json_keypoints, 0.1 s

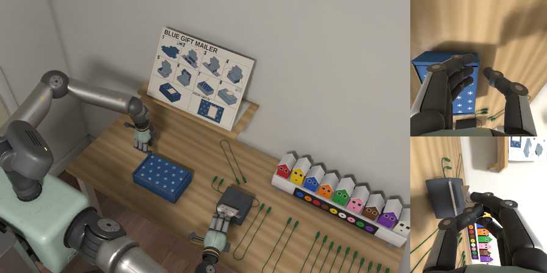R 462 -422 933, 96 28 -8, 9 -2 100, 0, tips 0 -1 142, 23 -4 142, 0 11 147, -23 -5 142. L 614 42 896, 12 0 -99, 99 3 12, 15, tips 0 17 145, 23 -16 146, 0 -16 147, -23 -16 147. Base. Camera -225 -721 2243, 57 32 -75, 52 -85 3
{"right": {"points": [347.5, -455.7, 943.2, 461.4, -422.1, 923.2, 463.2, -422.4, 943.1], "thumb": [0.0, -0.7, 141.6], "index": [23.0, -3.7, 141.9], "middle": [0.0, 10.6, 147.3], "ring": [-23.0, -4.5, 141.7]}, "left": {"points": [599.4, 41.4, 1015.6, 631.4, 42.1, 898.6, 596.2, 41.2, 894.3], "thumb": [0.0, 17.1, 144.6], "index": [23.0, -15.9, 146.1], "middle": [0.0, -16.0, 146.7], "ring": [-23.0, -15.7, 146.7]}, "base": [0.0, 0.0, 0.000]}

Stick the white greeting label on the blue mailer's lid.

{"right": {"points": [347.7, -456.6, 944.8, 461.5, -422.5, 925.0, 463.3, -422.9, 945.0], "thumb": [0.0, 9.0, 135.7], "index": [23.0, -3.5, 142.1], "middle": [0.0, -8.3, 138.3], "ring": [-23.0, -4.9, 141.6]}, "left": {"points": [599.7, 40.8, 1015.1, 631.9, 41.6, 898.2, 596.3, 40.7, 893.9], "thumb": [0.0, 17.6, 144.7], "index": [23.0, -16.2, 146.2], "middle": [0.0, -16.4, 146.4], "ring": [-23.0, -16.0, 146.5]}, "base": [0.1, -0.2, 0.000]}
